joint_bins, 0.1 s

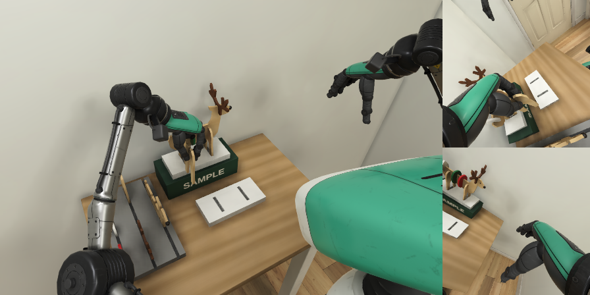R joints 96 60 -31 118 -101 115 -136, 453 -266 318, 0 0 -100, 100 0 0, 96, tips 15 -12 123, 21 106 124, 4 106 125, -13 107 122, -28 104 102. L joints 89 32 -41 84 96 -99 -37, 551 109 215, 0 -1 -100, -6 100 -1, 2, tips 15 -39 125, 25 -55 126, 7 -56 125, -10 -42 58, -22 -41 53. Torso joints 155. Base. Camera 51 272 730, 65 -32 -68, -43 -90 2

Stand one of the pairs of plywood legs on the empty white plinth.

128 128 128 128 128 128 128 255 128 128 128 128 128 128 128 128 128 128 128 128 128 128 128 126 121 124 132 123 134 135 0 128 128 128 128 128 128 128 128 128 128 128 128 128 128 128 128 128 128 128
